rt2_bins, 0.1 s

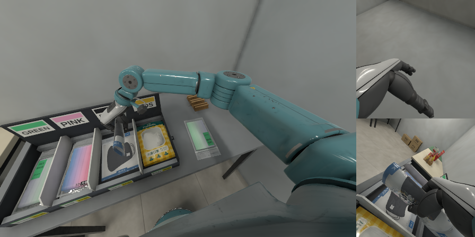R 464 89 177, 0 -1 -100, 0 100 -1, 0, tips 15 35 124, 21 50 126, 5 50 125. L 207 298 752, 83 -50 24, -45 -86 -24, 96, tips 15 12 123, 21 -106 124, 4 -106 125. Base. Head -20 48. Camera 131 -27 555, 63 -23 -74, -34 -94 0

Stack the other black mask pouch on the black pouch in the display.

0 130 143 122 128 128 128 255 128 128 128 128 128 128 128 128 128 128 128 128 128 128 128 0 128 128 128 128 128 128 128 128 128 128 128 128 128 128
